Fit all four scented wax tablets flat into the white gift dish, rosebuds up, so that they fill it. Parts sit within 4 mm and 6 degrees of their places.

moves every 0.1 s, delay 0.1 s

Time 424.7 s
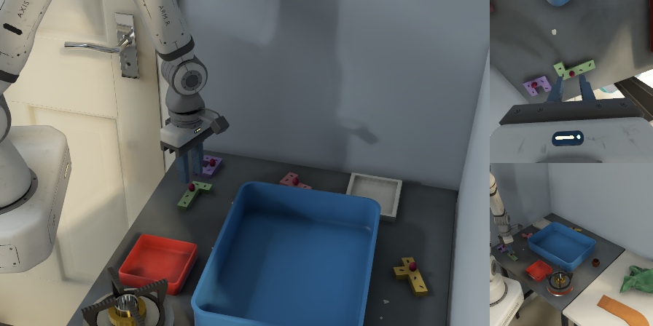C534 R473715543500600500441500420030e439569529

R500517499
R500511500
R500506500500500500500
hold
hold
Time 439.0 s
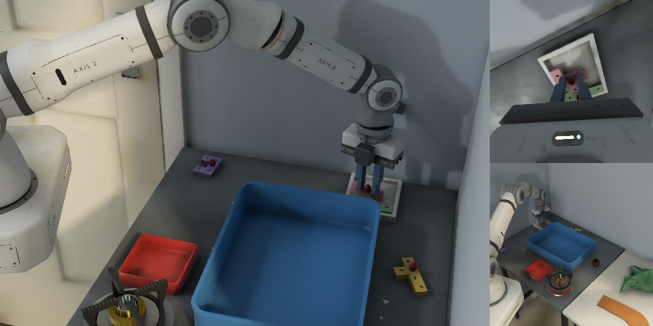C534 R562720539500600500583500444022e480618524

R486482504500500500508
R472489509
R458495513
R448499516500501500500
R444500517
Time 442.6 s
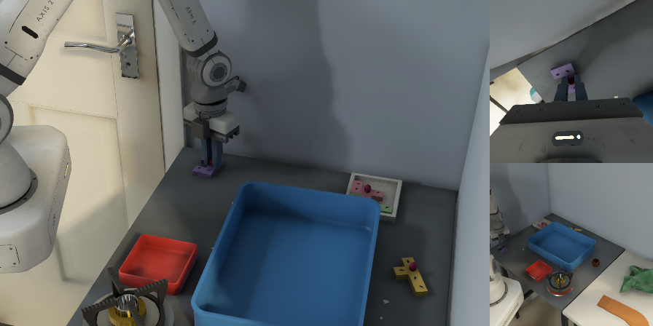C534 R483721565500600500581500441012e446579543

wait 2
R500492500
R500482500
R501473499
R505471498
R517480495
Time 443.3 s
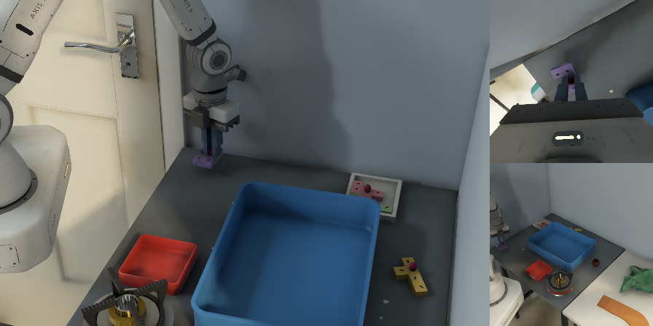C534 R484713564500600500581500441012e443575540

R531491491499499500500
R544499486
R552500483500499500500
R556500482500498500500
R557500482
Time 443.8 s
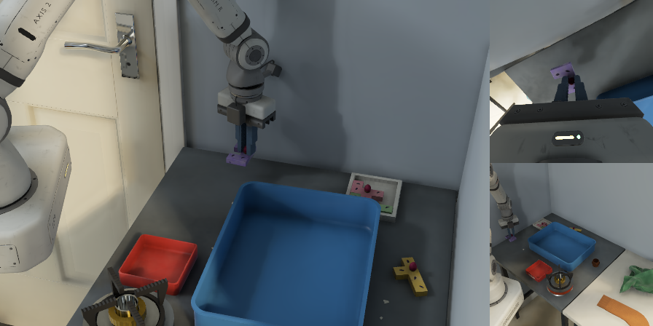C534 R504709558499600500582500442012e448577535

R556500482500498499500
R556499482
R556499482500499499500
R557500483499498500500
R556500483
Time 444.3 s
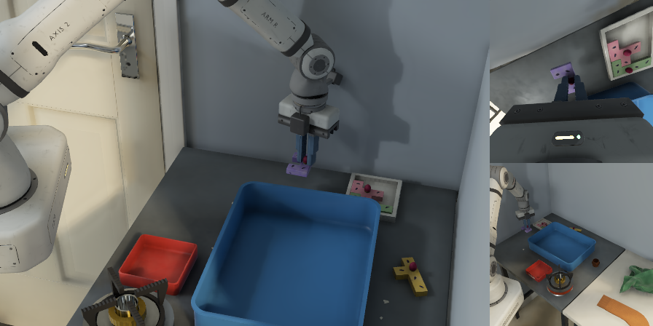C534 R534709548500600500583500445012e463590529

R556499482500499499500
R556499482500498499500
R555499483
R549500485500499499500
R540500488
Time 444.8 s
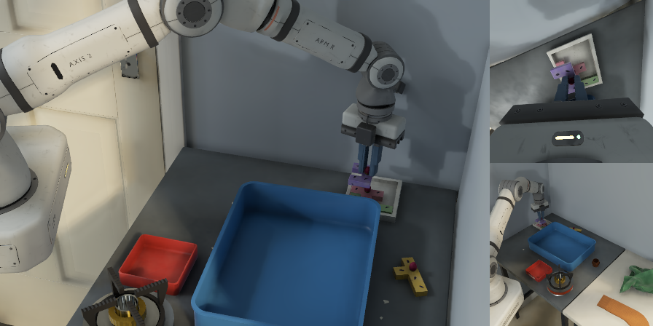C534 R563710539499600500585501448012e478612524

R524504493500499499500
R511510498
R503513500
R501513500
R500509500
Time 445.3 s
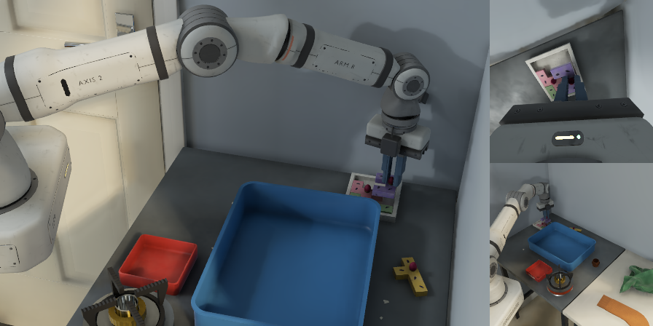C534 R572714536500600500586500449012e484629522

hold
R500499500
hold
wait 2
R499501500
R499503500
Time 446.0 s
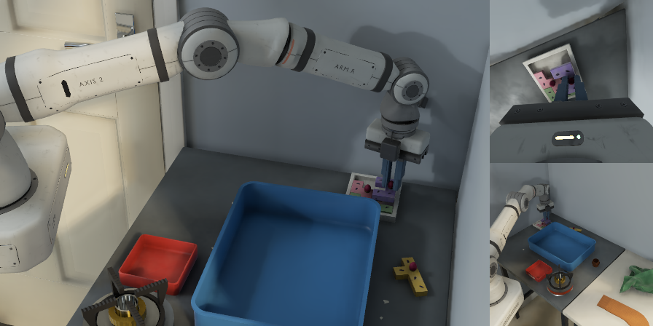C534 R572716536500600500586500449012e484630522

R500504500
R500505500
R500506500
R499507500
R500506500
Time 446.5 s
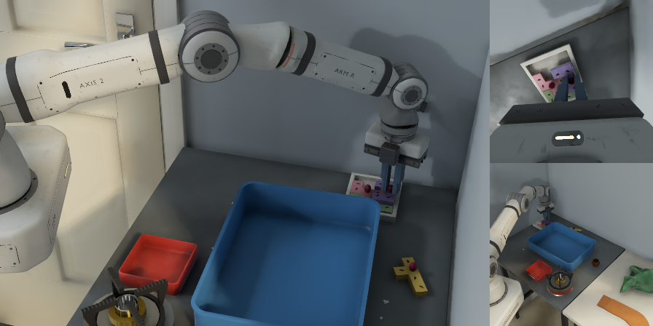C534 R572719536500600500586500449012e484631522

R500505499
hold
hold
R500500500500499500510
hold
R500500500500500500500
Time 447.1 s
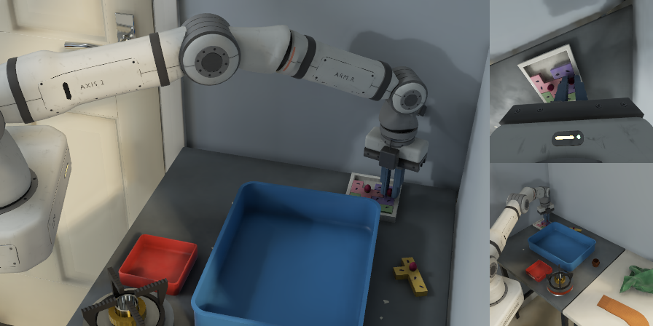C534 R572720536500600500586500449012e485632522

hold
hold
hold
R499493500
R499484499
R500469496501502499500
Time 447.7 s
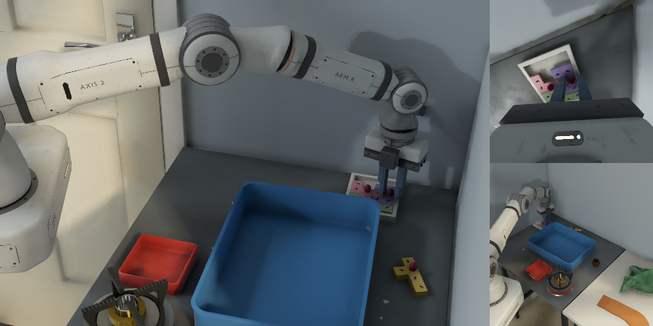C534 R572720536500600500586500449022e484632522

R500460490501506499508
R501461476502512498500
R501471462504518497500
R502484452505523496500
R503494447505527496500
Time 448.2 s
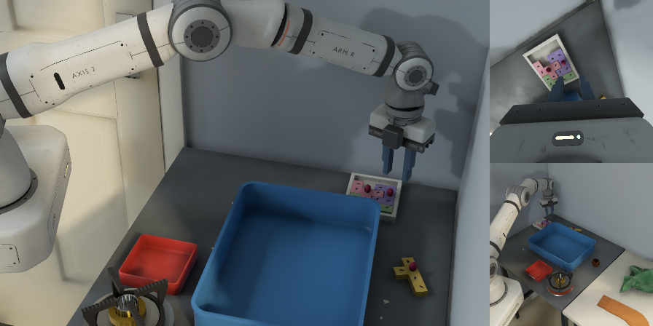C534 R573703526503600503576499436030e481617516

R503500445505528495500
R504501444504527494500
R503505445503526493500
R503512449502525494500
R503523460501520495500
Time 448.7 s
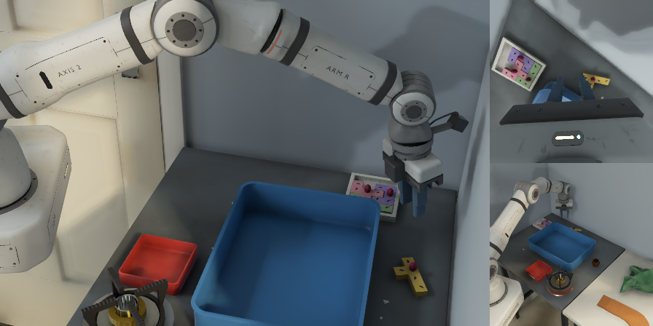C534 R574702497516598506536500407030e478609500

R502530472501513496500
R501527486500507498500
R500518495
R500508500
hold
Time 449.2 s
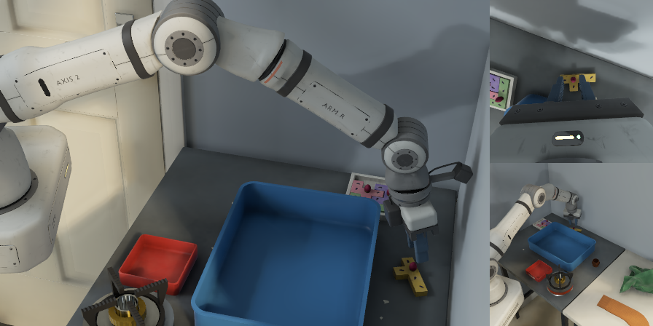C534 R575714484522597503514500401030e480613494

hold
hold
hold
R499504498
R498510497
R498513497
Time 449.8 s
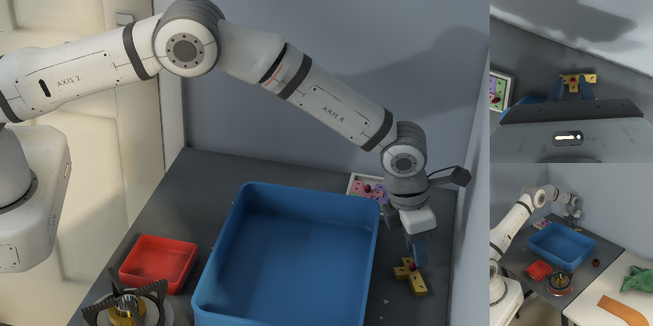C534 R575716484522597503515500401030e480614494

R499512498
R499509499
R499506500
hold
hold
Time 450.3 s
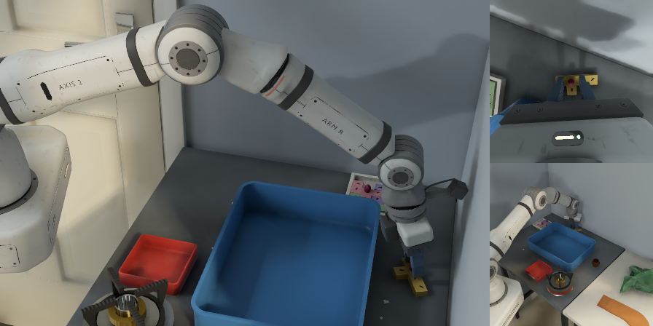C534 R574721483522597503515500401030e481617493

R500499500500500500480
hold
hold
hold
hold
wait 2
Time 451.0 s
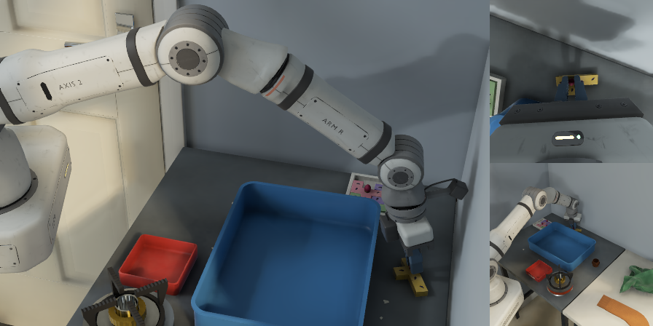C534 R574721483522597503515500401011e481617493

hold
R500493500
R500484500
R499469501500499500500
R498458505500498500500
R497455516500492500500
R496461529500485500500
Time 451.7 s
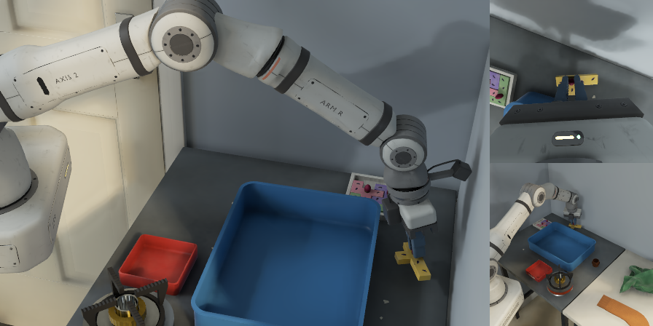C534 R574710484523597503516500401011e478610494

R495475543500479500500
R493488553500474501500
R491497557500471501500
R491499558500470500500
R491500558500471500500
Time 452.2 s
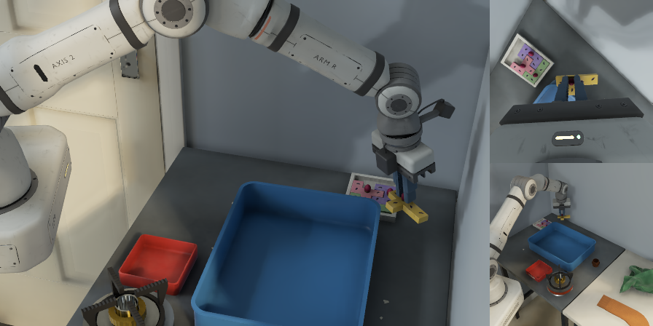C534 R571698507519597512554500416011e475602503

R491500558500471500500
R491501558500471501500
R491502556500471500500
R492510550500474500500
R493520541501479500500
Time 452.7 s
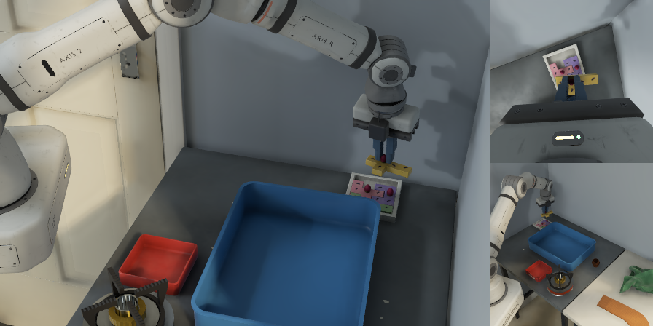C534 R567698538510598520590500455011e475604517

R496531526501487500500
R498535512500494500500
R499529504500498500500
R500518501
R500508499
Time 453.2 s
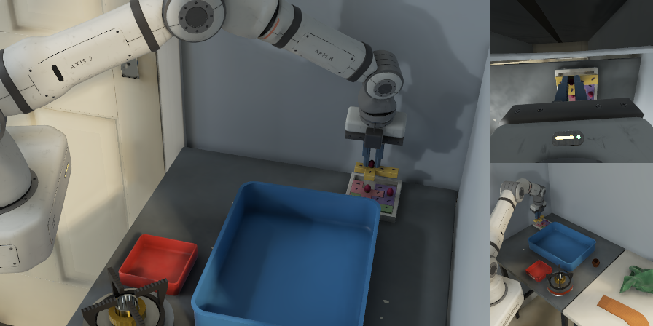C534 R565713550505597522597500476011e479614523

hold
hold
R500499500
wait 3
R501500500
R501501501500501500500
R500503501
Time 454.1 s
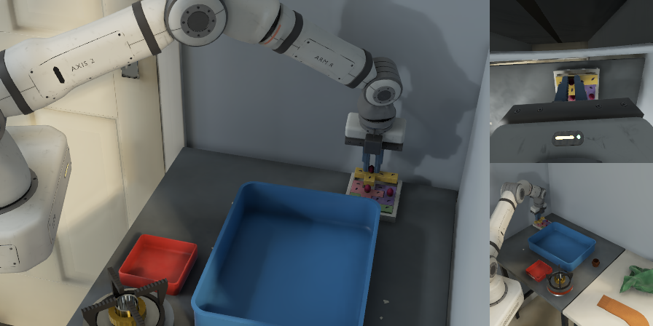C534 R565715550506597522597500476011e480615523

R500504500
R500504500
R500504500
R499505500
R499506500
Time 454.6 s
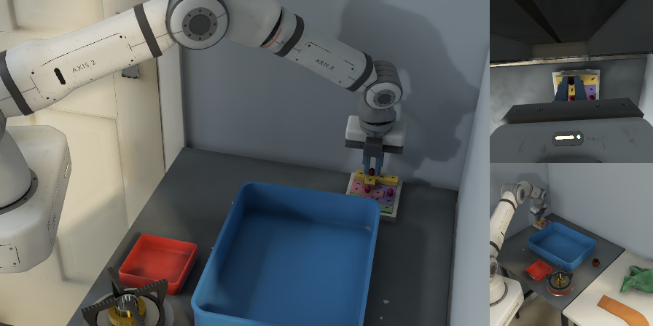C534 R565717550506597522597500475011e480617523

R500506500
R500504500
R500502500
hold
hold
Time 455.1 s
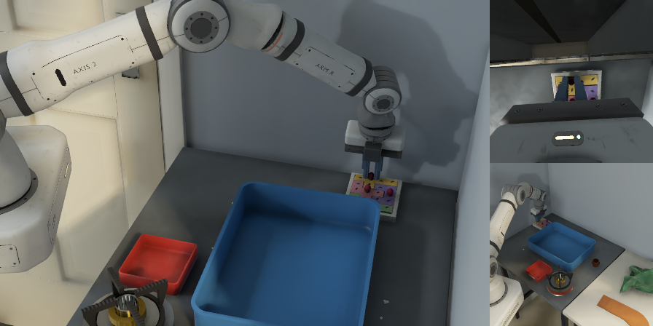C534 R565720550506597522597500475011e481618524

R500500500
R500499500500500500511
hold
hold
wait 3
R499493500
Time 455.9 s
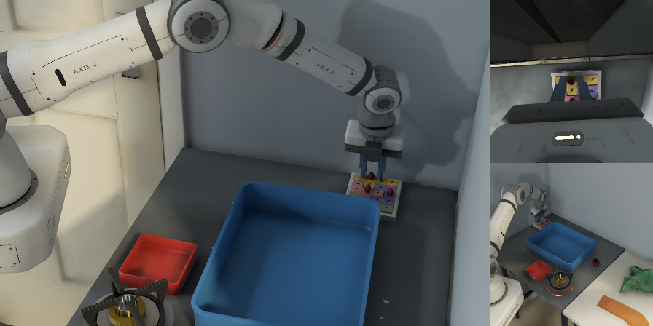C534 R565719550506597522597500475022e480618524

R499484500500500500528
R499469499
R499457496
R497452486
R494457478
